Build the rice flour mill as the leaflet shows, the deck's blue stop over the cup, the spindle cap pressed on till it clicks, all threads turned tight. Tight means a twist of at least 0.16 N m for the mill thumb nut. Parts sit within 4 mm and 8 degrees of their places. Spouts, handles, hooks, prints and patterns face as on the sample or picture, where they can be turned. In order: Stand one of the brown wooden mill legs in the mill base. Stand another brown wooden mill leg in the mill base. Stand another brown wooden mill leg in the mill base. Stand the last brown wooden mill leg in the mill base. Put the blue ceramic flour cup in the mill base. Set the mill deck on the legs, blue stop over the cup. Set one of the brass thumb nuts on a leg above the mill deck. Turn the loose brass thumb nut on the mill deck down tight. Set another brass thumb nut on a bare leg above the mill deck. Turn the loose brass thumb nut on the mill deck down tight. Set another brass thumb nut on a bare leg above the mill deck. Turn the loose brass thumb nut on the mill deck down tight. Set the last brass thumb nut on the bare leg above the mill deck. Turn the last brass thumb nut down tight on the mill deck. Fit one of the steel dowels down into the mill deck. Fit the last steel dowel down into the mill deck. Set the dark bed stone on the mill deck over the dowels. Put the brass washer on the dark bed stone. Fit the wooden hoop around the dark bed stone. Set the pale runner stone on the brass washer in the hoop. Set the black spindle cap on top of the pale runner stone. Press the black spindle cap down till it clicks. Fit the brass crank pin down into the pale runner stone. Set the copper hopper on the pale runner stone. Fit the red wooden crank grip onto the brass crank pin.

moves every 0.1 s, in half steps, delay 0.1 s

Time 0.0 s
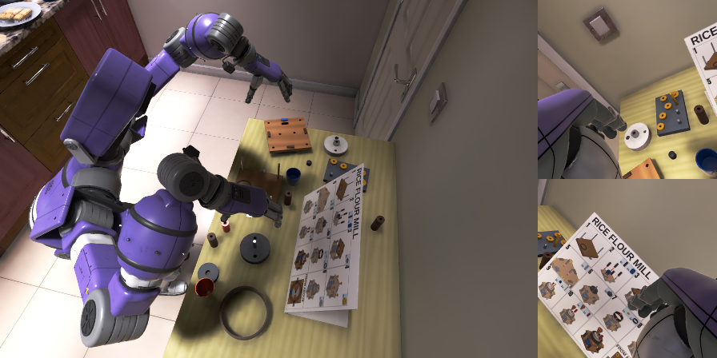C557 R493651321500600500600500510096t515488623i521606624m504606625r487607622e434647269 L504648416500600500400500490096t515512623i521394624m504394625r487393622e436638463

hold
R500494500 L500494500e507506497
R498480499e514500507 L498480499e517510492
R497462501e523494513 L498462499e524504485
R500452500e520480513 L498450499501500498500e523492480
R500444500499500497500e514468514 L499444502e520484477
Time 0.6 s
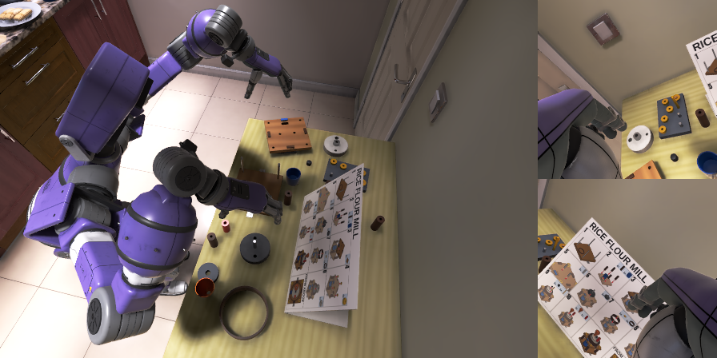C557 R493645321500600500600500510096t515488623i521606624m504606625r487607622e436646270 L503642416500600500400500491096t515512623i521394624m504394625r487393622e439639461

R497448501e509466511 L497450501e514480478
R499458502500500500500e506468509 L500460500e511478483
R500460500e504466508 L501460498e509478482
R503462499e504468508 L503462499e511480481
R503470499e502472504 L503472499499500502500e511488481
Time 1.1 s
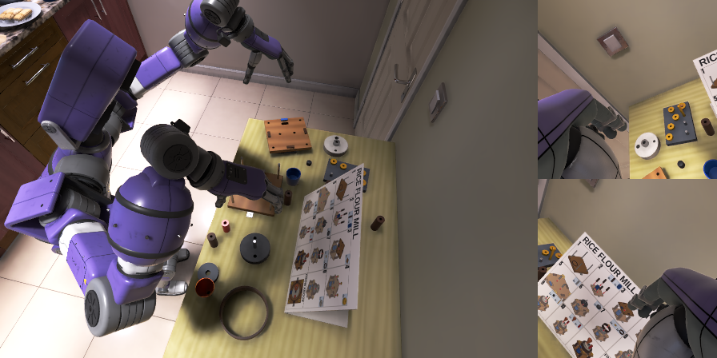C557 R493632321501600500600499510096t515488623i521606624m504606625r487607622e439637273 L503630416501600500400501491096t515512623i521394624m504394625r487393622e442634456

R504490501499500502500e502486501 Le513502484
Re503496502 L503504502
L503504499
hold
hold
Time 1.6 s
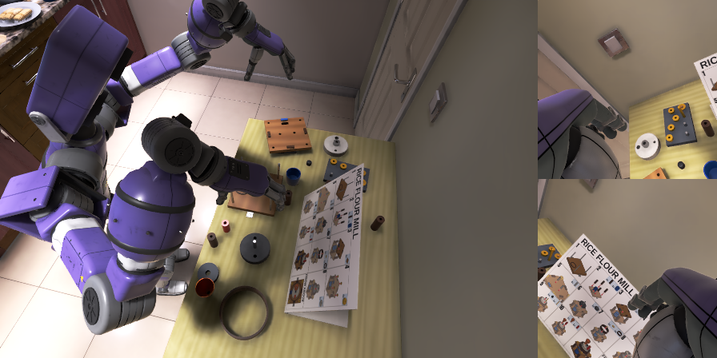C557 R494630321500600500600500509096t515488623i521606624m504606625r487607622e440634274 L504628416500600500400500490096t515512623i521394624m504394625r487393622e444634453

hold
R499500502502500501500
R498502506504500501500
R497504512511500502500
R494508520516500506500e496502495
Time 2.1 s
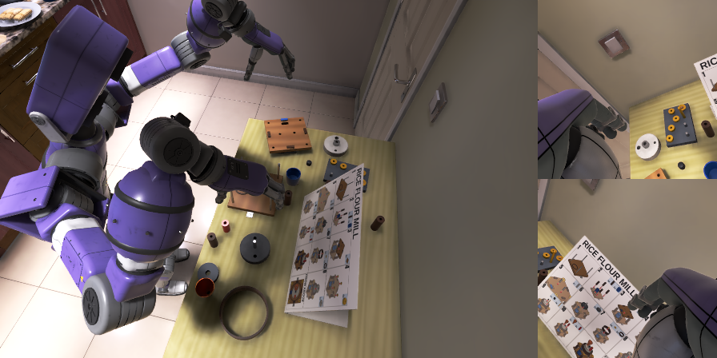C557 R493631322499600503600500510096t515488623i521606624m504606625r487607622e440635274 L504628416500600500400500490096t515512623i521394624m504394625r487393622e444633453

R493510529522502507500e493498493
R488510535528502509500e487502487
R483512544536504514500e489504488
R477512549542506521500e487510484
R472510556548508525500e485510483
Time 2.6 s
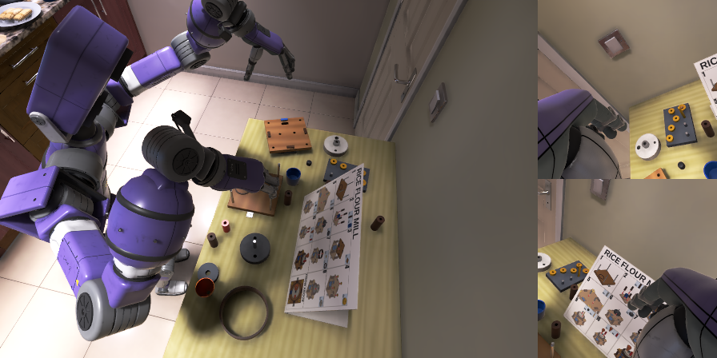C557 R490633332491596527599507508096t515488623i521606624m504606625r487607622e437635271 L504628416500600500400500490096t515512623i521394624m504394625r487393622e444633453

R466506559554510531500e482510481
R460498560558512539500e478510478
R456488559563516549500e478512478
R456478555565520561500e477514477
R458468552569524573500e474510478
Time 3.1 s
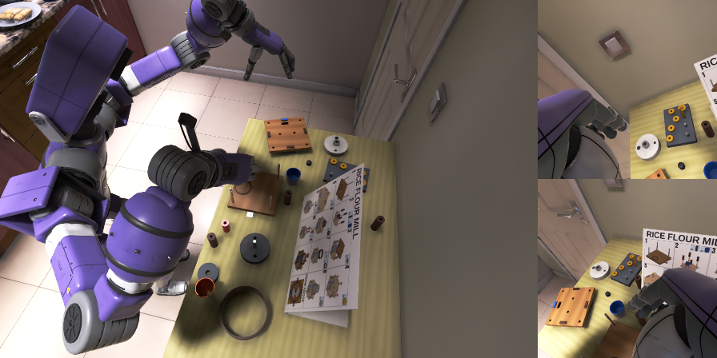C557 R477631351466556576590543509096t515488623i521606624m504606625r487607622e432638265 L504628416500600500400500490096t515512623i521394624m504394625r487393622e444633453

R463456545573528582500e469512474
R472448532573530592500e469518474
R485438519573530604500e470516477
R504436505575528615500e467512478
R523438491575528622500e468514479
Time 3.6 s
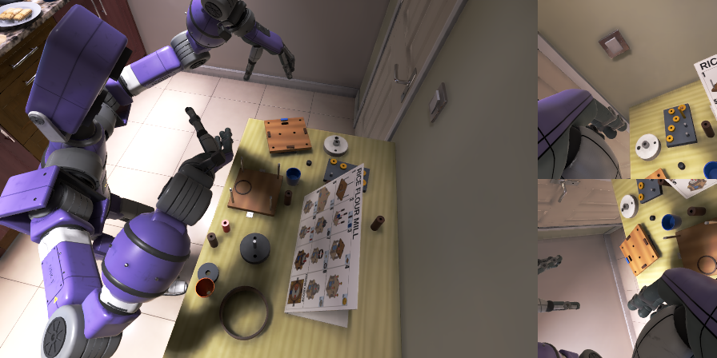C557 R472615360476476594541585532096t515488623i521606624m504606625r487607622e426641261 L504628416500600500400500490096t515512623i521394624m504394625r487393622e444633453

R540442476574526624500e469512482
R558454464575524629500e472512484
R573468452576524630500e475508488
R583484447579522630500e479502491
R587502445579524627500
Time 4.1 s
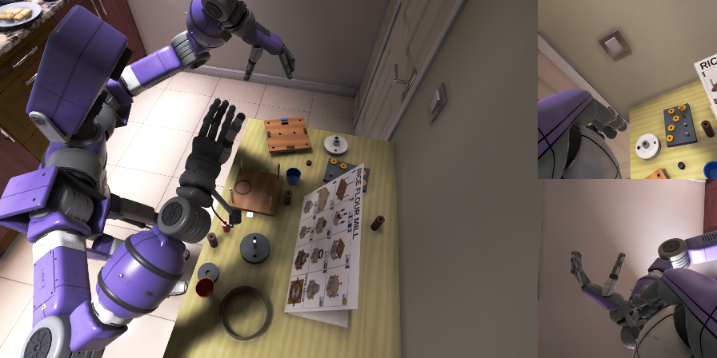C557 R489601350557438554468544584096t515488623i521606624m504606625r487607622e418644256 L504628416500600500400500490096t515512623i521394624m504394625r487393622e444633453

R582520449572524618500
R572534457568524608500
R559548465562526602500
R545560472555526597500
R526566479545526590500
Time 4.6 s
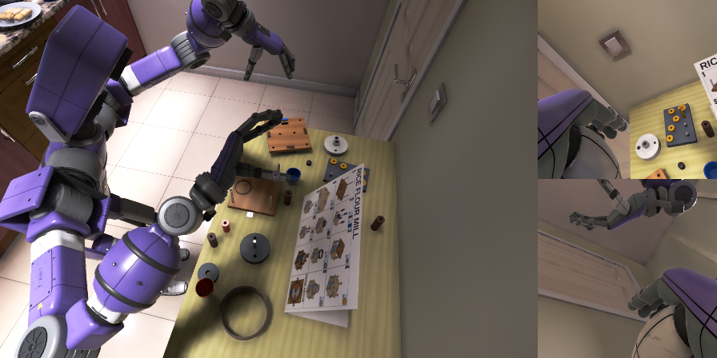C557 R510612336599505513491455589096t515488623i521606624m504606625r487607622e417642256 L504628416500600500400500490096t515512623i521394624m504394625r487393622e444633453

R510570485539526586500
R495576489533526584500
R479576491527526578500e506482506
R467572495523526573500e504476508
R457568495518526570500e504478508
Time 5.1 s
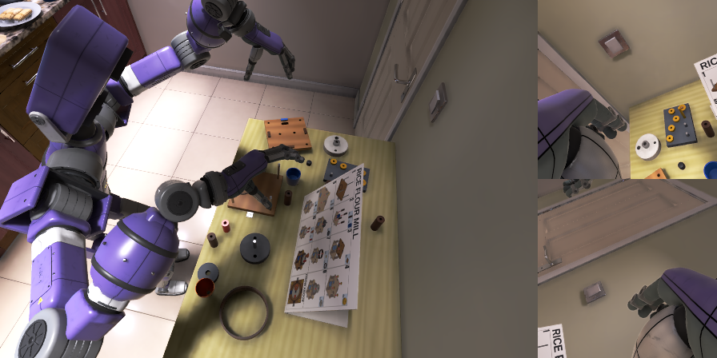C557 R507636332566575504556447564096t515488623i521606624m504606625r487607622e419636258 L504628416500600500400500490096t515512623i521394624m504394625r487393622e444633453

R450560495513524564500e504480508
R447554496507522558500
R446542495504520551500
R448536494502516544500
R453528495499514538500
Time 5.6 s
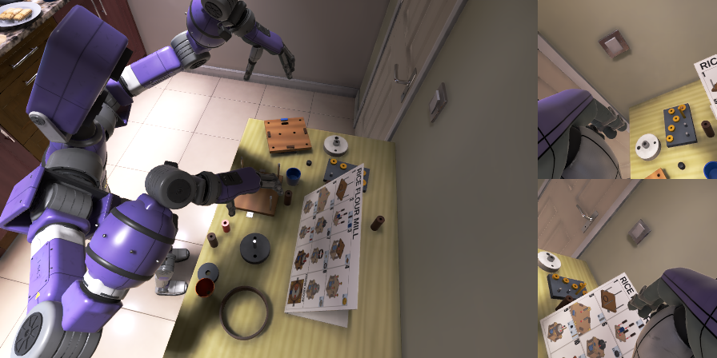C557 R493650331525597502585477547096t515488623i521606624m504606625r487607622e420633259 L504628416500600500400500490096t515512623i521394624m504394625r487393622e444633453

R459522497499512531500
R466516497498510525500e501486506
R473510497498508518500
R482506498499504512500
R491504499500502507500
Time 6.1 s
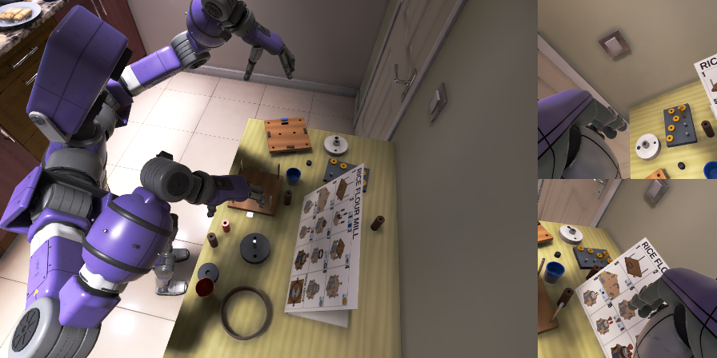C557 R483655330502600500592498539096t515488623i521606624m504606625r487607622e421631260 L504628416500600500400500490096t515512623i521394624m504394625r487393622e444633453

hold
hold
hold
L490508508500502500500
L478518514502506501500e487510534
Re497492501 L464532524502510501500e471512562
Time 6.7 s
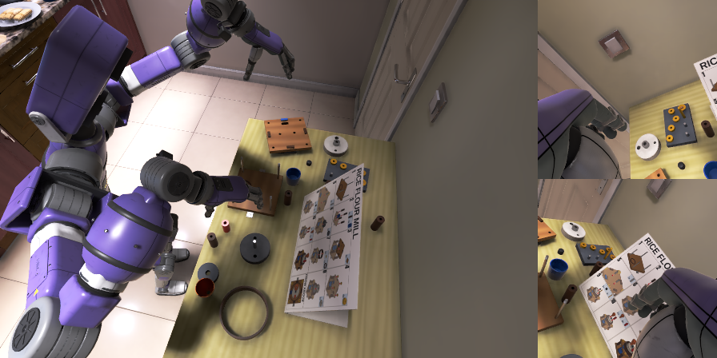C557 R482655330500600500592500538096t515488623i521606624m504606625r487607622e421631260 L503628417500600500400500491096t515512623i521394624m504394625r487393622e444634454

L453542531500512500500e457516579
R500502500 L439560541499516502500e440526597
L427562548499520502500e420522605
L421570550499520502500e409528600
L423570550499520502500e410538584
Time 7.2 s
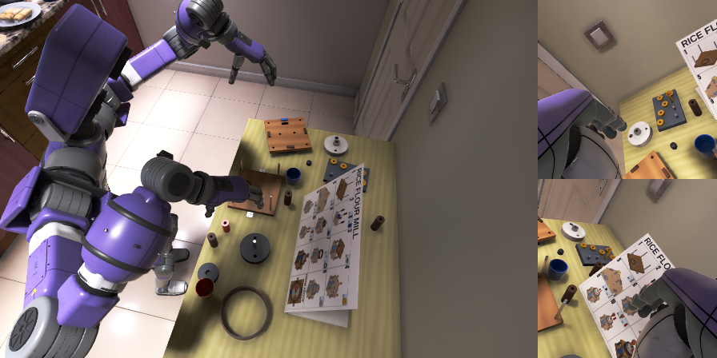C557 R482655330500600500592500538096t515488623i521606624m504606625r487607622e420630260 L490640425501600501400501504096t515512623i521394624m504394625r487393622e431639475

L432562544499518502500
L444550537499516502500
L459536525501512503500
L473524515501508503500
L487512508
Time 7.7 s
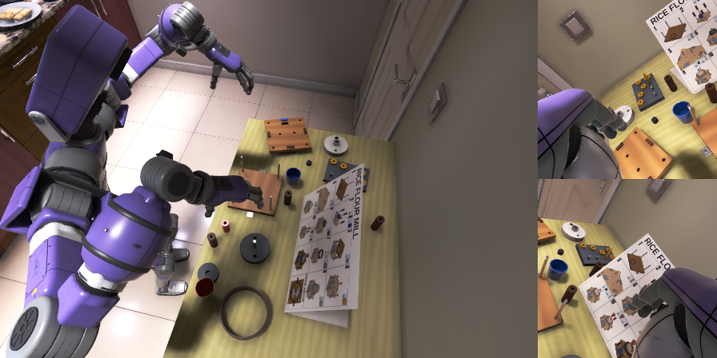C557 R482655330500600500592500538096t515488623i521606624m504606625r487607622e421630260 L473655436500600501402500519096t515512623i521394624m504394625r487393622e411647491

hold
hold
hold
L500500500
B500501498
B500503491
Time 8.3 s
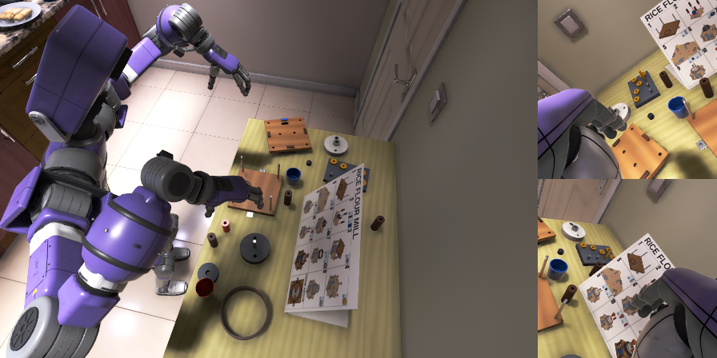C557 R482655330500600500592500538096t515488623i521606624m504606625r487607622e420630260 L471657437499600501402499520096t515512623i521394624m504394625r487393622e409648492

B501507481
B501512470
B502516460
B502519450
B503522443
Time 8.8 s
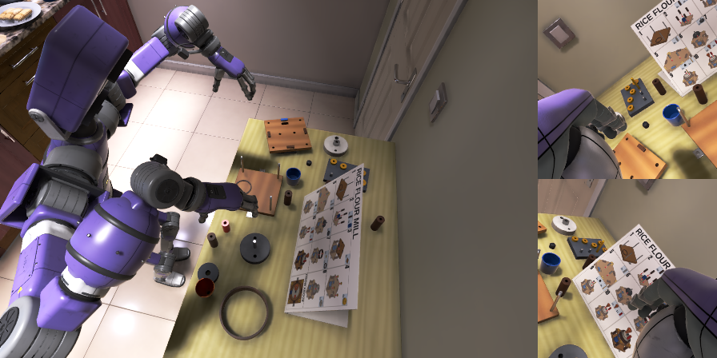C557 R477655324500600500596500529096t515488623i521606624m504606625r487607622e407630261 L477657431499600501405499530096t515512623i521394624m504394625r487393622e423648493

B503524436
B504527429
B504529425
B504530422
B505531419
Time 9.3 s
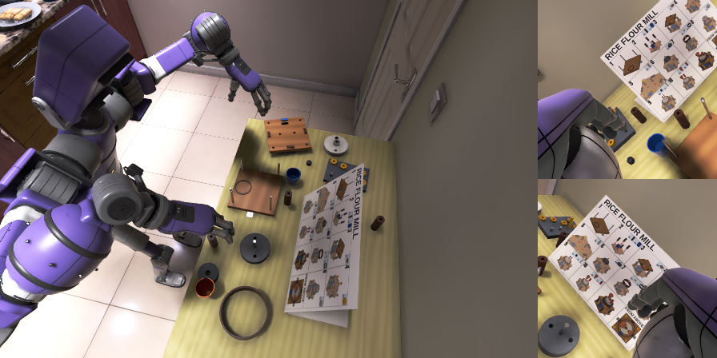C557 R463655311500600500600500504096t515488623i521606624m504606625r487607622e378630268 L490657415500600501415499553096t515512623i521394624m504394625r487393622e454648487

B505531417
B505532417
B505531419
B504530422
B504527427
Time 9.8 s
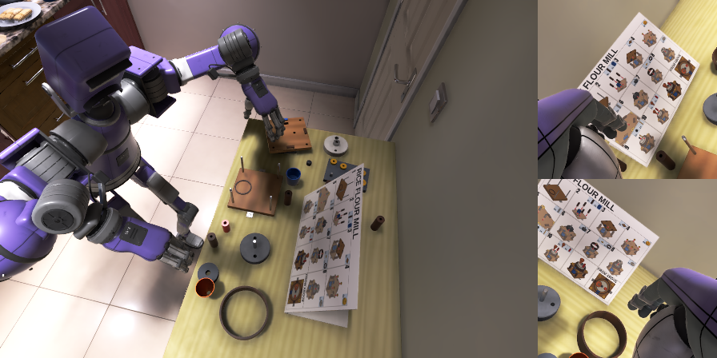C557 R444655301500600500597500477096t515488623i521606624m504606625r487607622e354630281 L498657394500600501432499574096t515512623i521394624m504394625r487393622e480648475

B503525433
B503523441
B503520447
B502516457
B501513466
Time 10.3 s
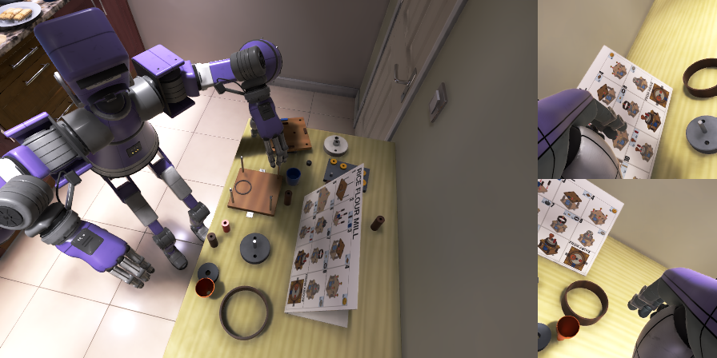C557 R426655297500600500589500455096t515488623i521606624m504606625r487607622e333630299 L501657374500600501452499588096t515512623i521394624m504394625r487393622e503648458

B501510475
B501506485
B500503492
B499506487
B500514472
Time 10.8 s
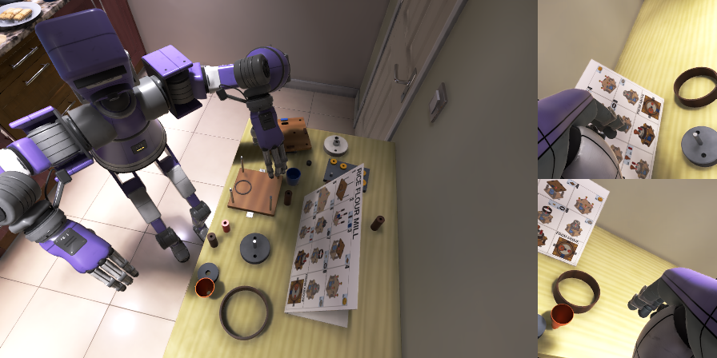C557 R420655296500600500585500447096t515488623i521606624m504606625r487607622e328630306 L501657367500600501459499591096t515512623i521394624m504394625r487393622e509648450

B500523455
B500529444
B501531439
B501530441
B501526447
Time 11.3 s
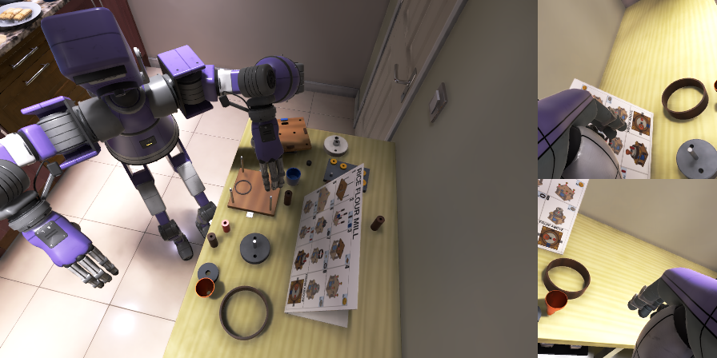C557 R409655300500600500576500434096t515488623i521606624m504606625r487607622e319630324 L500657357500600501474499597096t515512623i521394624m504394625r487393622e522648437

B500519462
B500511477
hold
hold
hold
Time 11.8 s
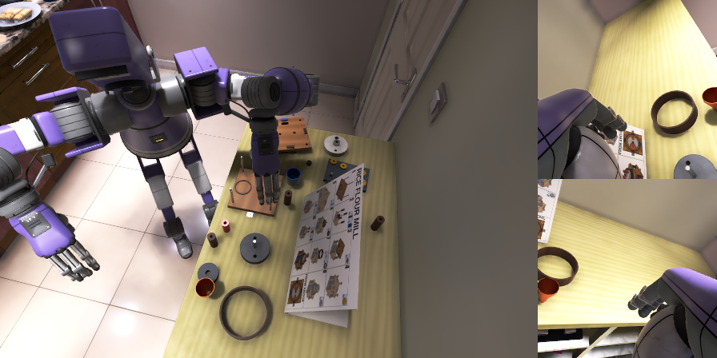C557 R401655303500600500567500426096t515488623i521606624m504606625r487607622e315630338 L499657349500600501487499599096t515512623i521394624m504394625r487393622e530648426

hold
hold
hold
hold
hold
Li499500500m500505500r500501500
